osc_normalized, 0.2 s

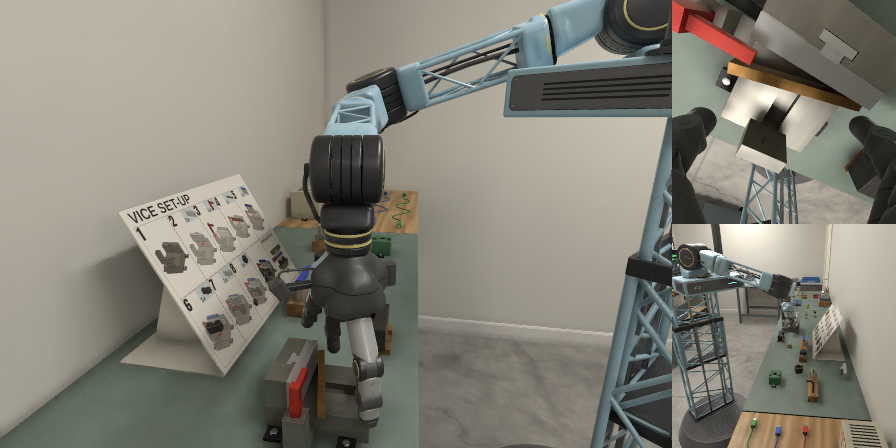R 144 610 65, 0 -2 -100, 93 -36 1, 128, tips 0 -77 176, 30 125 157, 0 74 178, -30 125 157. Base. Camera -218 911 401, 76 -59 -26, -61 -79 0

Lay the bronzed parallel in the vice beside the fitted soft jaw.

[0.003, 0.000, 0.001, -0.002, 0.004, 0.007, -0.68, 0.000, 0.000, 0.000, 0.000, 0.000, 0.000, 0.000, 0.000, 0.000, 0.000, 0.000, 0.000, 0.000, 0.000, 0.000]
